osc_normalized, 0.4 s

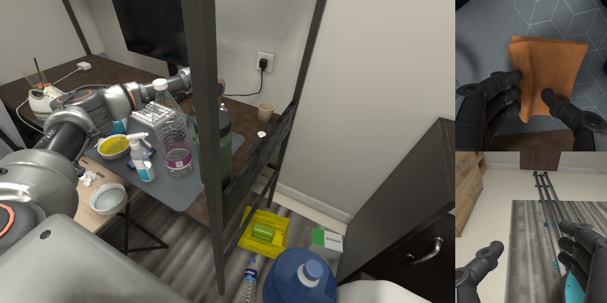R -76 -390 671, -90 16 -41, 11 98 14, 70, tips 0 -45 145, 23 43 146, 0 43 146, -23 43 146. L 601 365 773, -6 2 -100, 94 -34 -6, 25, tips 0 22 144, 23 -19 146, 0 -21 146, -23 -20 146. Base. Head 28 45. Camera 122 38 1312, 63 33 -71, 47 -88 0

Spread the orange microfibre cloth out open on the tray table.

[0.000, 0.000, 0.000, 0.000, 0.000, 0.000, -0.11, 0.000, 0.000, 0.000, 0.000, 0.000, 0.000, 0.000, 0.000, 0.000, 0.000, 0.000, 0.000, 0.028, -0.015, 0.005, 0.009, 0.032, 0.000, 0.76, 0.000, -0.020, 0.004, 0.000, 0.026, 0.000, 0.000, 0.028, 0.000, 0.000, 0.026, 0.000, 0.000, 0.000, 0.000, 0.000, 0.000]
